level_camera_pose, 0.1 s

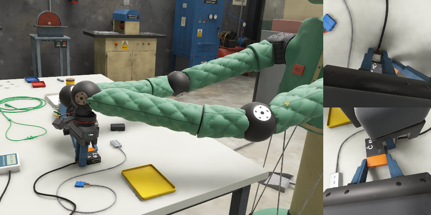R -217 458 891, 39 68 -62, -85 0 -53, 44. L -222 462 825, -9 99 -7, -57 1 82, 21. Camera 477, 2 31 95, 100 -6 0
R446615473539568438415500447044 L444615456491599493443501582021

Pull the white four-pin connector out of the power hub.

R447615473542568440417501444035 L443615456489599494450500587000
